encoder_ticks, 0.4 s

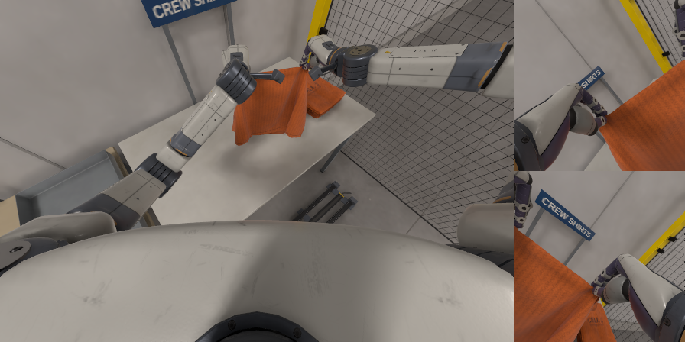R joints 104 45 -121 97 4 -24 103, 709 -162 1268, 53 21 -82, 76 31 57, 0, tips 14 40 124, 22 49 125, 5 50 126, -13 47 122, -28 49 109. L joints 44 10 -44 103 -15 -79 49, 666 47 1267, 56 4 -83, -82 -7 -56, 0, tips 15 -39 124, 22 -51 126, 8 -51 126, -13 -47 121, -28 -49 110. Torso joints 935. Base. Head 0 63. Camera 112 1 1626, 45 0 -89, 0 -100 0
3231,2562,667,3150,2088,1771,3219,0,14,40,124,22,49,125,5,50,126,-13,47,122,-28,49,109,2546,2164,1550,3218,1876,1145,2600,0,15,-39,124,22,-51,126,8,-51,126,-13,-47,121,-28,-49,110,935,0,0,2048,2049,2765

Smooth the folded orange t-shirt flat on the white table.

3229,2566,669,3148,2085,1775,3220,0,19,76,106,18,29,116,5,40,120,-13,47,122,-27,50,109,2548,2161,1549,3214,1874,1144,2601,0,19,-71,107,19,-29,115,5,-39,119,-13,-47,121,-28,-49,110,935,63,-79,2100,2048,2764
